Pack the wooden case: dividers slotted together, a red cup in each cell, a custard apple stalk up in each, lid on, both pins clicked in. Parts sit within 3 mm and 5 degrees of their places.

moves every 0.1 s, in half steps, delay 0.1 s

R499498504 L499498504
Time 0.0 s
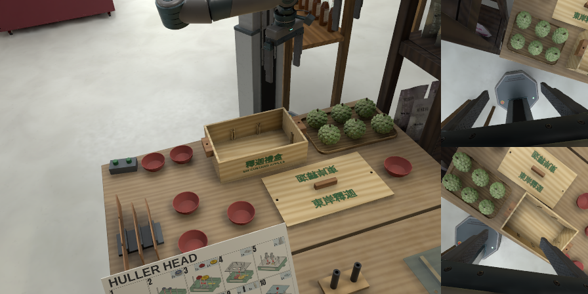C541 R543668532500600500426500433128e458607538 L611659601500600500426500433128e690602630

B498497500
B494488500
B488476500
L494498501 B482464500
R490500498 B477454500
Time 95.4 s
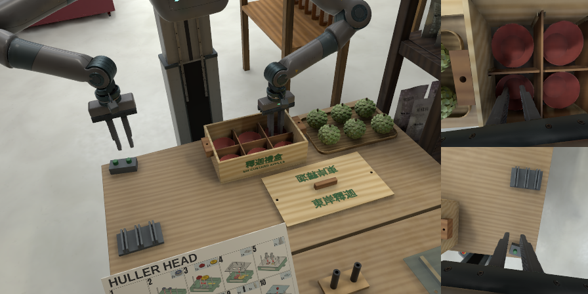C541 R412690473500600500404500474026e333594487 L537736534500600499407500464026e607639572

L506378501494500497500e532450494
L513376498494502497500e532444492
L531402496494512497500e536442505
L554436492496526499540e541434520
L577470490496538499540e544432537
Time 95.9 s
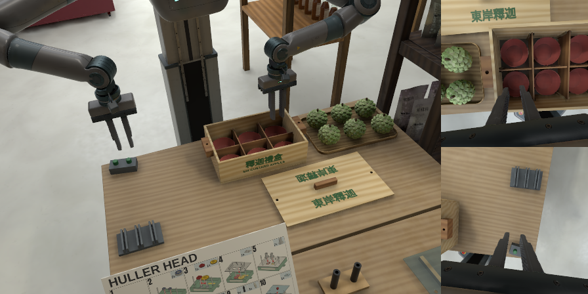C541 R412690473500600500404500474026e333594487 L539713533502600495406500466026e614629572

R502498502 L592490487496544499540e544430547
L598500486494546499538e541432552
L601502484494546499500
L599500484494546499500
L599500484496546499500
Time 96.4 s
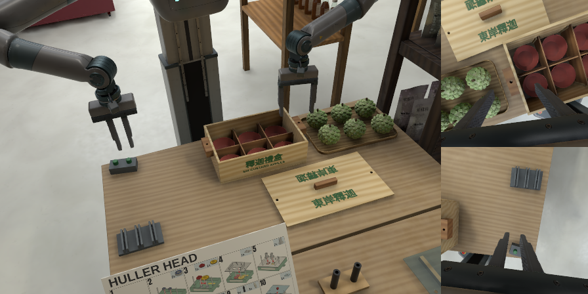C541 R412690473500600500404500474026e333594487 L558710530500600491400500496100e623615582

L597504483496546499500
L594512485496546501500
L588524486494546501500
L579534488494544501500
L561538491496538501500
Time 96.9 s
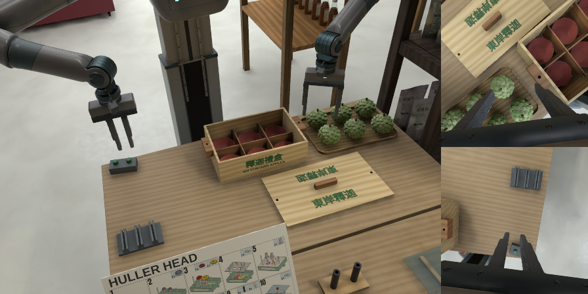C541 R412690473500600500404500474026e333594487 L578712526496599489405499530100e628605592

L542534494496528501500
L523522498498516500500
hold
hold
hold
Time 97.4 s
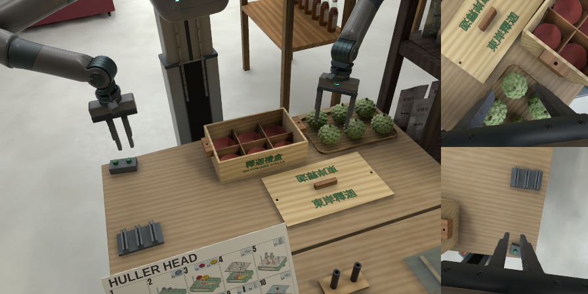C541 R412690473500600500404500474026e333594487 L587719524493599488412500548100e628604594

hold
hold
L498498500
L496500499
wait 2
L500498502
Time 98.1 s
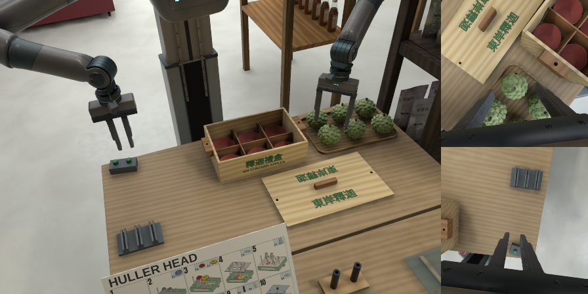C541 R412690473500600500404500474026e333594487 L587719524493599488412500548100e628604593

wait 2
L498514500500502500500
L496532497
L496558497e489528470
L496570497
L498568500
L498556502
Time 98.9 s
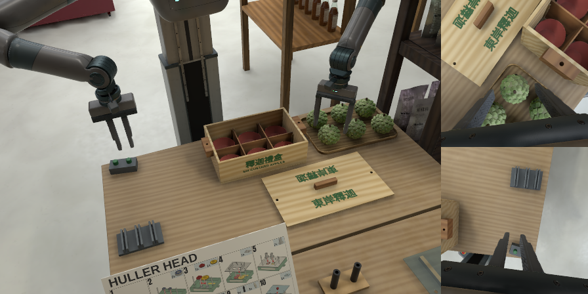C541 R412690473500600500404500474026e333594487 L587727524493599488413500549100e626608589

L500532502
L500514502
hold
hold
L500498500500500500471
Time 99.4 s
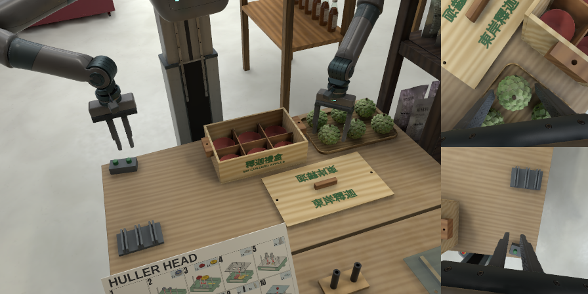C541 R412690473500600500404500474026e333594487 L587734524493599488413500549100e625612587

hold
hold
hold
L500500502
hold
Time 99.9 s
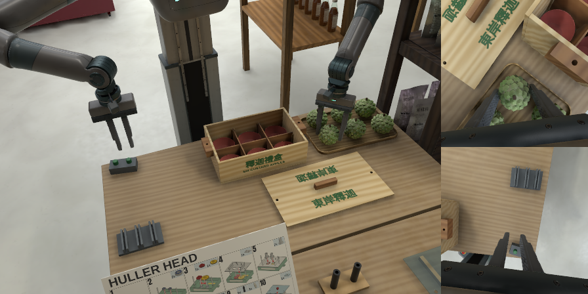C541 R412690473500600500404500474026e333594487 L587734523493599488413500549074e625612587

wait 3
L500500502500500500497
hold
hold
L500490502
L500476502
L498446502
L496412499498500500497
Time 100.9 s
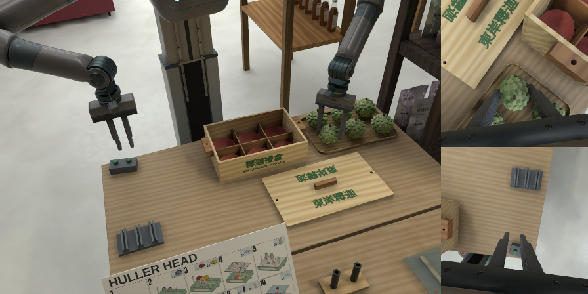C541 R412690473500600500404500474026e333594487 L587734524493599488413500549070e625612588

L488384498
L480370496e518440524
L457380490e510454500
L429406479e502476468
L400442471
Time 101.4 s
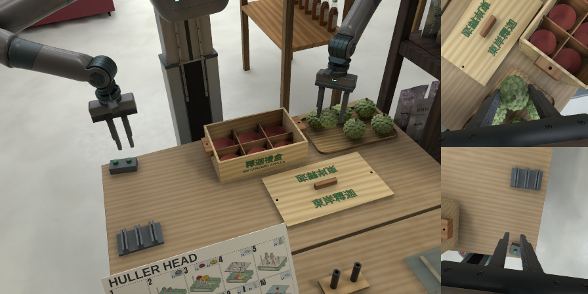C541 R412690473500600500404500474026e333594487 L584711523493599487413501549069e628601593

L383470464
L375488462
L371496462
L369500461500500500497e455548384
L368500463500502502496e446548384
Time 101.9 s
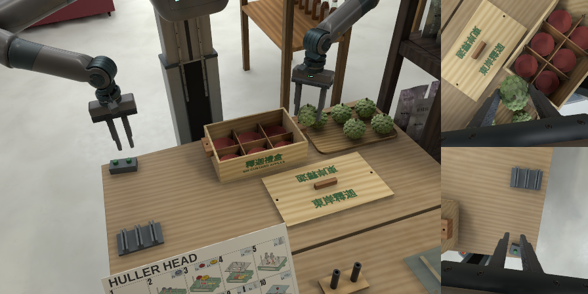C541 R412690473500600500404500474026e333594487 L560704515494599488413501549068e624607576

L371498462500502502508e438546385
L371498462500502502508e428548387
L371498462e421544388
L371498462
L373498462
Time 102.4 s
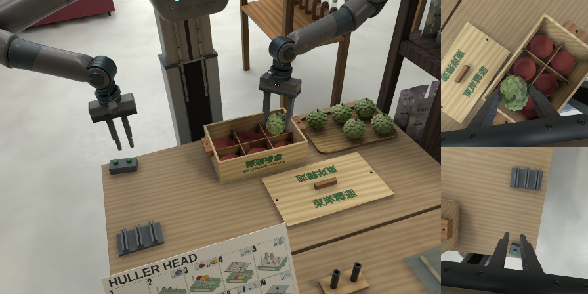C541 R412690473500600500404500474026e333594487 L532705507493599488413500549067e611617551

L370498464
L372498464
L376498465e394530415
L394496468e406520427
L419496477
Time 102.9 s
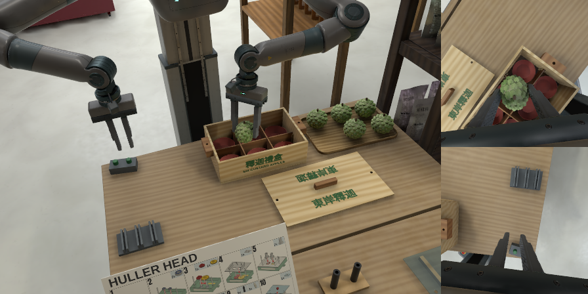C541 R412690473500600500404500474026e333594487 L505705498493599488413500550067e590626531

L450496487
hold
hold
hold
hold
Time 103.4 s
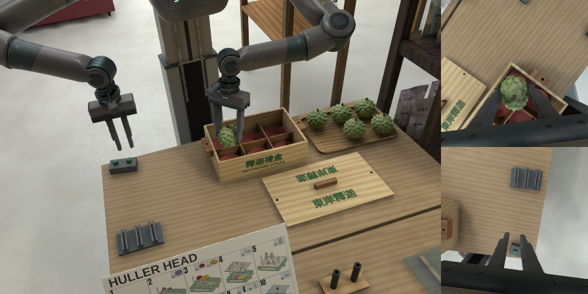C541 R412690473500600500404500474026e333594487 L493705495493599488413500550067e580628524

hold
hold
hold
hold
hold
L504510503
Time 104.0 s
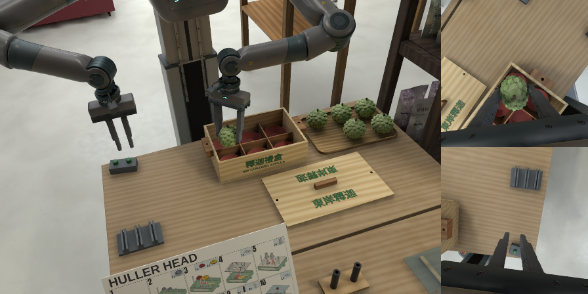C541 R412690473500600500404500474026e333594487 L493705495493599488413500550067e580628524

L503526505
L503554505
L501578504
L502596502
L499600504e476544520
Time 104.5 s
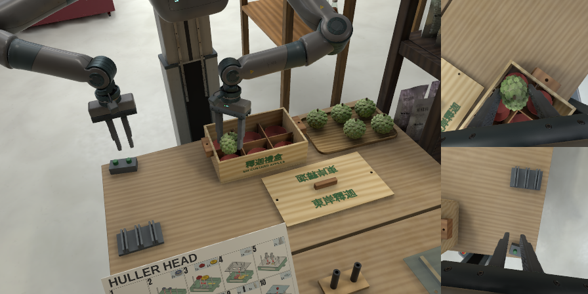C541 R412690473500600500404500474026e333594487 L493715495493599488413500550067e579632526

L502584502
L502564502
L502546502
L502532502
hold
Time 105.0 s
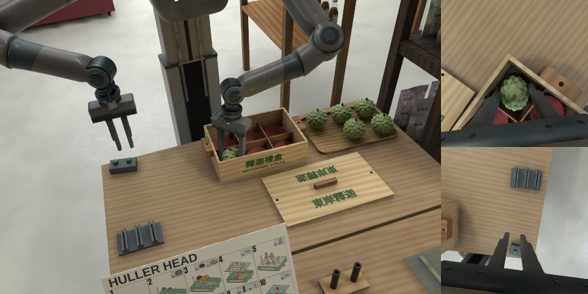C541 R412690473500600500404500474026e333594487 L494731495493599488413500550067e575640530

hold
L500498502
L500498502500500498500
hold
hold
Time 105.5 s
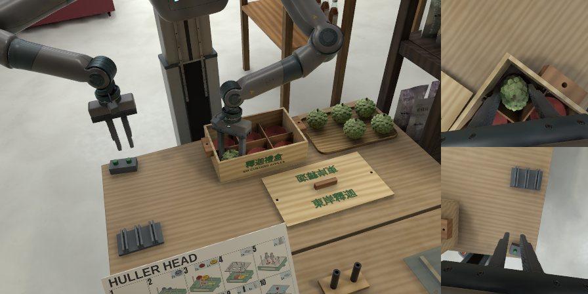C541 R412690473500600500404500474026e333594487 L493733495493599488413500550067e575642531

L502498500500500500518
hold
hold
hold
hold
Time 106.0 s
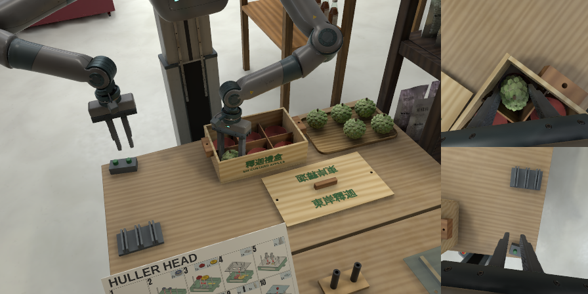C541 R412690473500600500404500474026e333594487 L493733495493599488413500550067e574642531

hold
L501494504
L501482504
L503460505
L501426504
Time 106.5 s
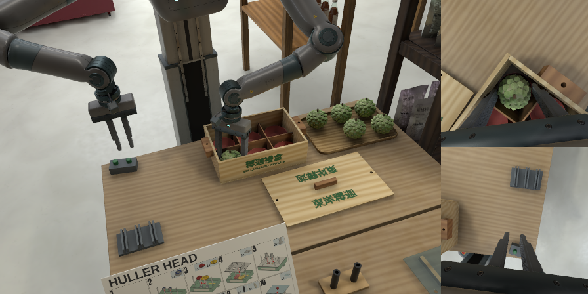C541 R412690473500600500404500474026e333594487 L494732495493599488413500550085e575641531

L503396505e525450476
L509374506e532436471
L524374511
L559408521
L594450532500500500515
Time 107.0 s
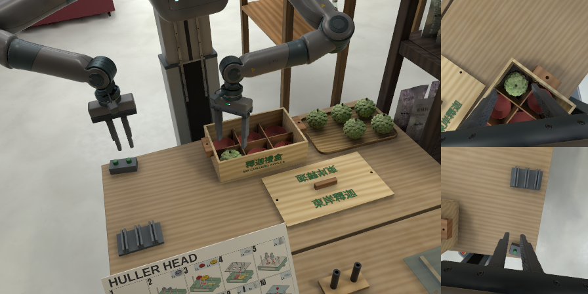C541 R412690473500600500404500474026e333594487 L496709496493599487413500550085e580631527

L625488540
L634504543e606464587
L634508543
L633510541
L633510541
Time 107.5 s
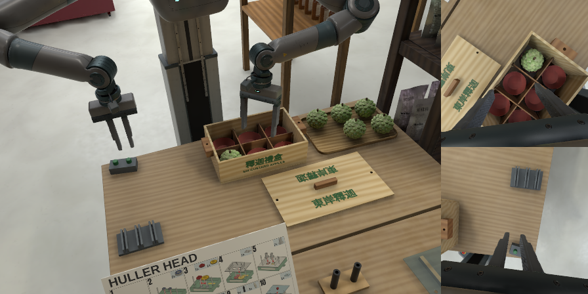C541 R412690473500600500404500473026e333594487 L522707504493599487413500550100e601623541

L635510541
L634510543e574450607
L634510543
L635510541
L633510541
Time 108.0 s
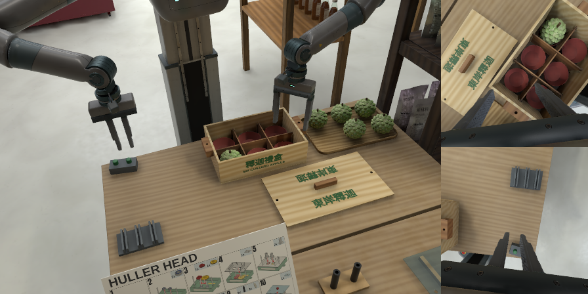C541 R412690473500600500404500474026e333594487 L550709512493599487413500550100e618613564

L633508541
L632508543
L634510543e526454588
L632510543
L633510541
